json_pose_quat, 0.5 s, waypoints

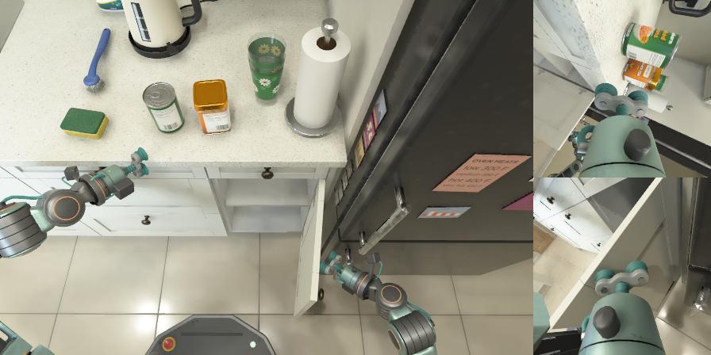R 376 -368 253, 61 67 -42, 62 -73 -28, 40. L 538 77 513, 72 -60 -35, 27 -22 94, 40. Camera 164 -201 1178, 45 0 -89, 0 -100 0
{"right": {"position": [0.376, -0.368, 0.253], "rotation": [0.294, -0.814, -0.217, -0.451], "gripper": 0.040}, "left": {"position": [0.538, 0.077, 0.513], "rotation": [0.517, 0.742, 0.351, 0.244], "gripper": 0.040}}

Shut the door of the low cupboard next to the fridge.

{"right": {"position": [0.446, -0.298, 0.258], "rotation": [0.259, -0.783, -0.241, -0.511]}, "left": {"position": [0.525, 0.072, 0.512], "rotation": [0.493, 0.757, 0.360, 0.233]}}
